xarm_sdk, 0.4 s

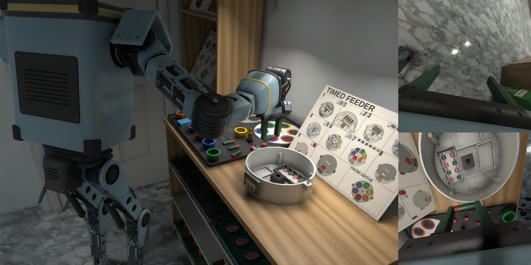R 150 -655 936, -1 0 -100, -74 67 1, 48. L -17 321 458, -62 17 -76, -26 87 41, 110. Base. Camera -816 -754 1454, 82 31 -47, 35 -94 -1
right.set_servo_cartesian([149.9, -654.8, 936.5, 179.4, -0.4, -132.1])
right.set_gripper_position(372)
left.set_servo_cartesian([-16.7, 320.7, 458.1, 151.8, -30.0, -148.2])
left.set_gripper_position(850)
base.move(0.0, 0.0, 0.0)

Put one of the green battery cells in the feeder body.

right.set_servo_cartesian([106.4, -722.4, 933.5, 179.2, -0.6, -131.2])
right.set_gripper_position(340)
left.set_servo_cartesian([-16.8, 320.9, 457.9, 151.8, -30.0, -148.2])
